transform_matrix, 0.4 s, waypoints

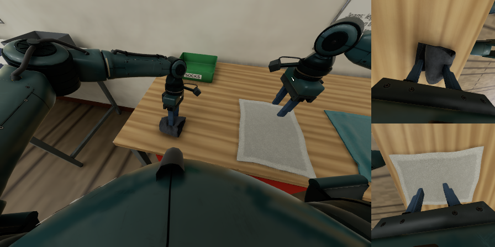R 384 -357 972, 1 0 -100, 98 -22 1, 48. L 453 16 864, -26 10 -96, -90 34 28, 49. Base. Head -5 52. Camera 104 -6 1275, 61 -5 -79, -9 -100 0
right matrix: 0.218 0.976 0.005 0.384 0.976 -0.218 -0.003 -0.357 -0.002 0.006 -1.000 0.972; gripper: 0.048
left matrix: -0.358 -0.896 -0.263 0.453 -0.934 0.344 0.101 0.016 0.000 0.282 -0.959 0.864; gripper: 0.049
base: 0.000 0.000 0.000
head: -0.085 0.909

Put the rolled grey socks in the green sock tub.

right matrix: 0.217 0.976 0.005 0.384 0.976 -0.217 -0.003 -0.357 -0.002 0.006 -1.000 0.972
left matrix: -0.359 -0.933 0.030 0.476 -0.933 0.359 -0.016 0.006 0.004 -0.034 -0.999 0.864; gripper: 0.068
